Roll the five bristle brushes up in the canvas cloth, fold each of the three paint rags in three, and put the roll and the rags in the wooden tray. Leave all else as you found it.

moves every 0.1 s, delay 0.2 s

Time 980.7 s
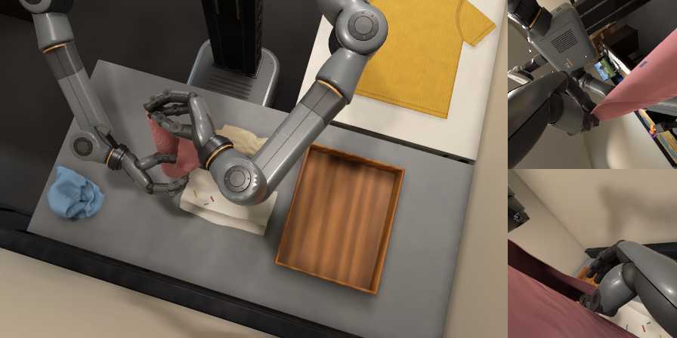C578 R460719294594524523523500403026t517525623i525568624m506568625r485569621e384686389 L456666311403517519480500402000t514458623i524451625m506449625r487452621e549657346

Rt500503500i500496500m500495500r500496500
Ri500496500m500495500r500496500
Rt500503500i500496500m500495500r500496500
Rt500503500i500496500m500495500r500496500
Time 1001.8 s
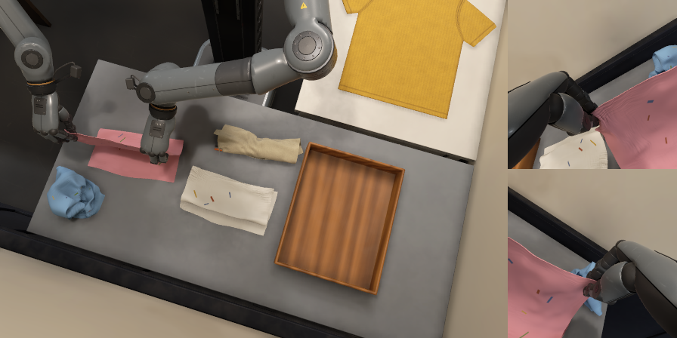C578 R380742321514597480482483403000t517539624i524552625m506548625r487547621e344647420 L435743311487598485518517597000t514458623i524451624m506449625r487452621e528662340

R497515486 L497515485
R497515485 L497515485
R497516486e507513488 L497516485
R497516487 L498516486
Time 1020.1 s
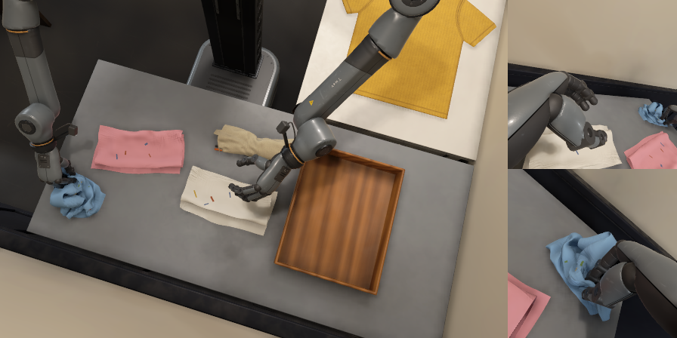C578 R362784301508599492492493401001t516534625i524553626m506550625r487548621e369686400 L492734295420557516520500598046t516485623i526422625m506422624r485422621e577654369

Ri499484493
hold
hold
R500497500
R500492499
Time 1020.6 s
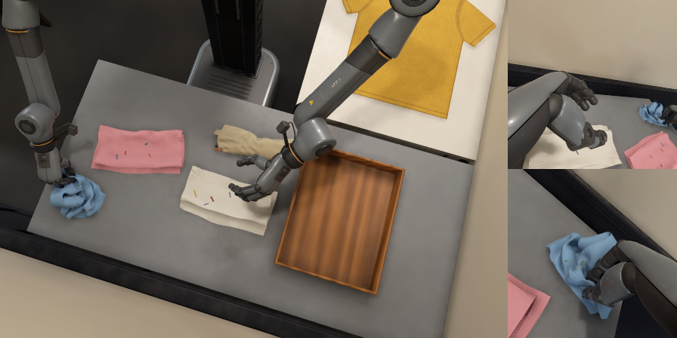C578 R362784301508599492492493401000t516536625i524553625m506551626r487548621e369686400 L492734295420557516520500598046t516485623i526422625m506422624r485422621e577654369

R500486498
R501481497
R501479497
R501479497
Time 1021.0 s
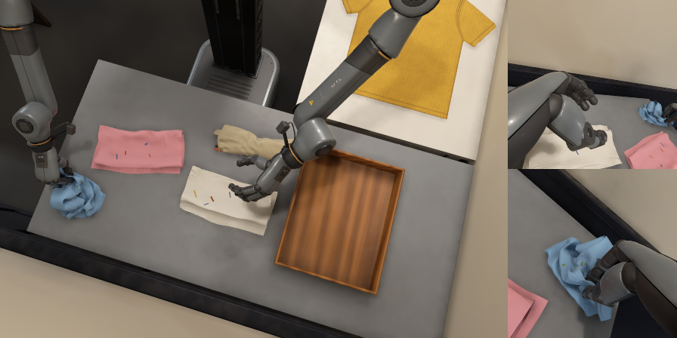C578 R362780300508599492492493401000t516536624i524553625m506551626r487548621e366682400 L492734295420557517520500598046t516485623i526422625m506422624r485422621e577654369

R501479497
R501480498
R501484498
R501489499
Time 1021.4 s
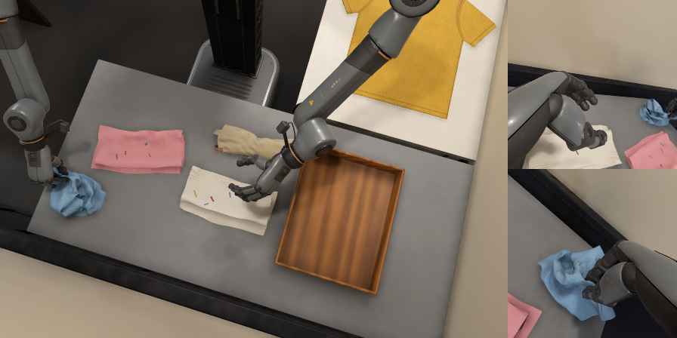C578 R363770299508599492492493401000t516536624i524553625m506551626r487548621e361674399 L492734295420557516520500598046t516485623i526422625m506422624r485422621e577654369

hold
R500499500
hold
hold
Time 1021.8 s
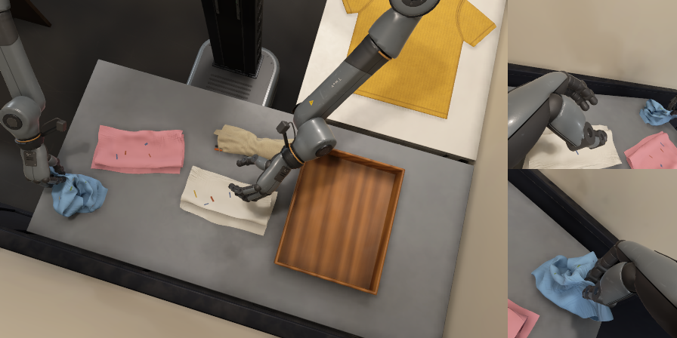C578 R363767299508599492492493401000t516536624i524553625m506551626r487548621e359669399 L492734295420557516520500598046t516485623i526422625m506422624r485422621e577654369

hold
hold
R501494499
R502487498
R503477498
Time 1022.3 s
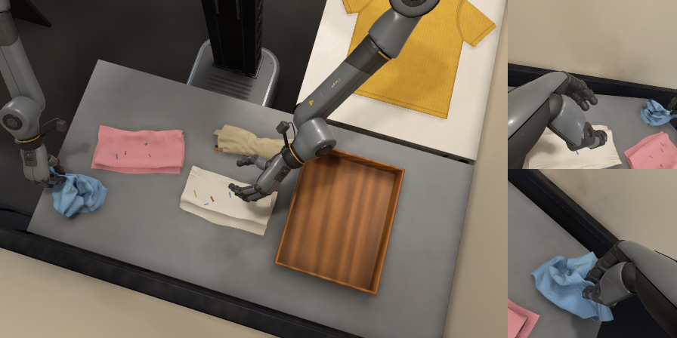C578 R363767299508599492492493401000t516536624i524553625m506551626r487548621e360669399 L492734295420557516520500598046t516485623i526422625m506422624r485422621e577654369

R505469498
R507460496500500499500
R508456496
R507453495
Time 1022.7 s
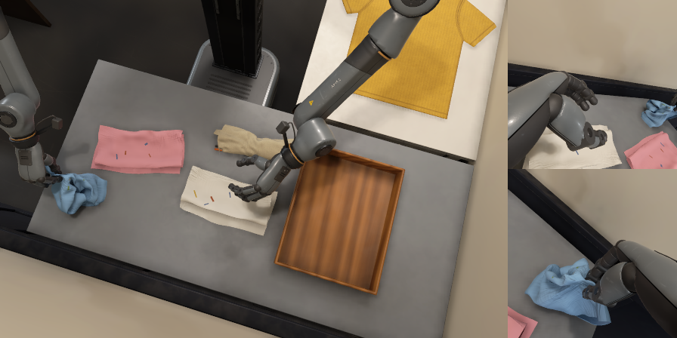C578 R364759298508599492492493401000t516536624i524553625m506551626r487548621e357659398 L492734295420557517520500598046t516485623i526422625m506422624r485422621e577654369

R507453495
R508453496
R508452496
R508453496
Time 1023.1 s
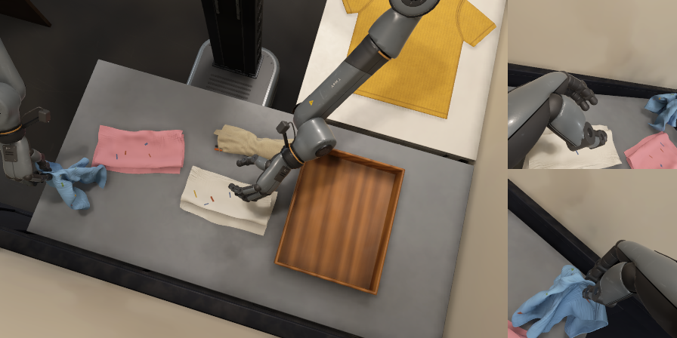C578 R367738296508599492492493401000t516536624i524553625m506551626r487548621e357641397 L492734295420557517520500598046t516485623i526422625m506422624r485422621e577654369

R508455495
R507463496
R505471496500500500500
R504477497
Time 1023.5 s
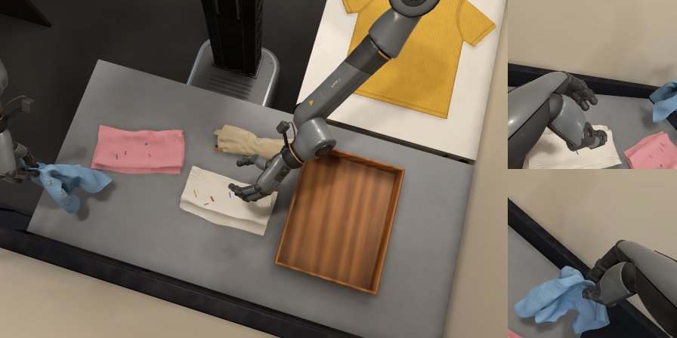C578 R370719294508599492492493401000t516536624i524553625m506551626r487548621e363621396 L492734295420557517520500598046t516485623i526422625m506422624r485422621e577654369

R504478498
R505473498
R507466497500500500500e510480506
R511463498e495491513
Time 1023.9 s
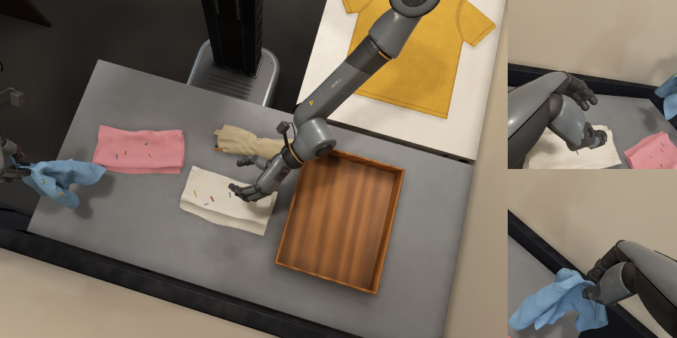C578 R372706293508599491492492401000t516536624i524553625m506551626r487548621e369611396 L492734295420557517520500598046t516485623i526422625m506422624r485422621e577654369

R516463499e485499517
R519464499501500500500e485503514
R523466499e489503510
R528468499e497498506
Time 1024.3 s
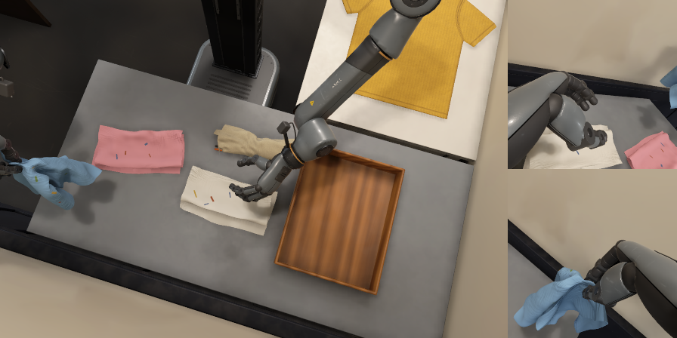C578 R377692292508599491492492401000t516536624i524553625m506551626r487548621e368606401 L492734295420557516520500598046t516485623i526422625m506422624r485422621e577655369

R532469498e506490502
R534471499
R533476501
R531480503501499500500
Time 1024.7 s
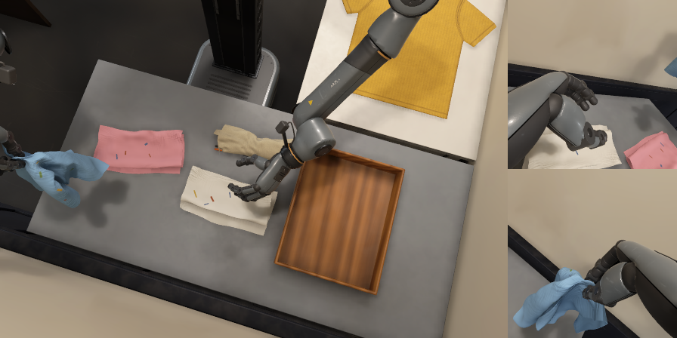C578 R387678291508599492492493401000t516536624i524553625m506551626r487548621e366605404 L491734295420558517520500598046t516485623i526422625m506422624r485422621e577654369

R530485505
R532491506502499499500e512490498
R533495507502498499500e513490497
R534496508502498500500
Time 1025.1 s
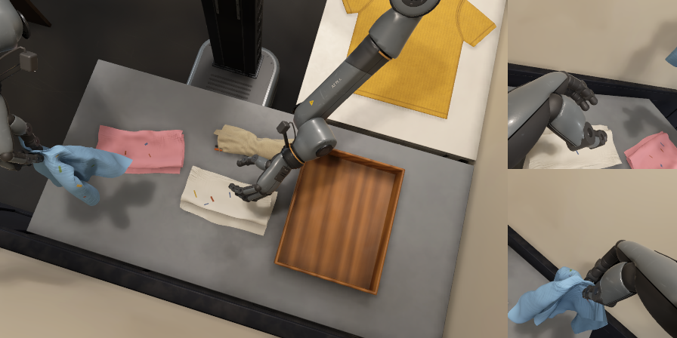C578 R403667292508599493493493400000t516536624i524553625m506551626r487548621e371600404 L492734295420557516520500598046t516485623i526422625m506422624r485422621e577654369

R534496508502499500500
R533496508502499500500
R532496509502498499500
R530497508
